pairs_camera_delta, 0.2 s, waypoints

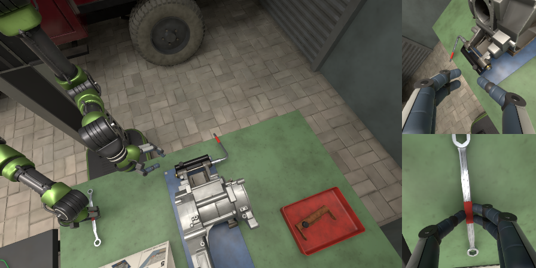R -463 351 828, 10 42 90, 92 -39 8, 8, tips 0 -13 144, 12 13 146, -12 13 146. L -158 94 712, 66 13 74, -32 94 12, 29, tips 0 23 145, 12 -22 147, -12 -22 146. Base. Camera 1682, -5 -44 -90

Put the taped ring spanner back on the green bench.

R: position x=+4 y=+0 z=-5 rotation rx=-1.5 ry=-9.1 rz=-19.0 grip=-8 thumb thumb_x=+0 thumb_y=+10 thumb_z=-4 index index_x=+0 index_y=-8 index_z=-3 middle middle_x=+0 middle_y=-8 middle_z=-3 | L: position x=+0 y=+0 z=+0 rotation rx=-0.4 ry=-0.2 rz=+0.2 grip=+1 index index_x=+0 index_y=+0 index_z=+0 middle middle_x=+0 middle_y=+0 middle_z=+0 | base forward=+0 left=+0 turn_left=+0.0
